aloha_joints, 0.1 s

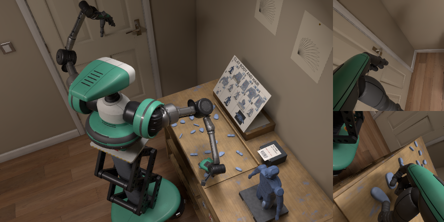R joints 78 28 135 104 106 97 -37, 123 -471 36, 25 -9 -96, 34 94 0, 20, tips 17 22 106, 17 71 108, 7 44 74, -10 40 66, -21 39 59. L joints 107 57 -46 96 79 -115 32, 432 307 628, 0 0 -100, -100 0 0, 96, tips 15 12 123, 21 -106 124, 4 -106 125, -13 -107 122, -28 -104 102. Torso joints 331. Base. Camera -758 -822 1633, 56 37 -74, 47 -88 -9
[1.859, 0.993, -0.805, 1.674, 1.380, -2.004, 0.555, 1.00, 0.015, 0.012, 0.123, 0.021, -0.106, 0.124, 0.004, -0.106, 0.125, -0.013, -0.107, 0.122, -0.028, -0.104, 0.102, 1.358, 0.485, 2.350, 1.818, 1.846, 1.699, -0.653, 0.21, 0.017, 0.022, 0.106, 0.017, 0.071, 0.108, 0.007, 0.044, 0.074, -0.010, 0.040, 0.066, -0.021, 0.039, 0.059, 0.331, 0.000, 0.000, 0.000]

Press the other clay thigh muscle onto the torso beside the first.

[1.859, 0.994, -0.805, 1.673, 1.380, -2.004, 0.554, 1.00, 0.015, 0.012, 0.123, 0.021, -0.106, 0.124, 0.004, -0.106, 0.125, -0.013, -0.107, 0.122, -0.028, -0.104, 0.102, 1.359, 0.482, 2.352, 1.816, 1.848, 1.693, -0.639, 0.21, 0.017, 0.022, 0.106, 0.017, 0.071, 0.107, 0.007, 0.044, 0.074, -0.010, 0.040, 0.066, -0.021, 0.039, 0.060, 0.331, 0.000, 0.000, 0.000]
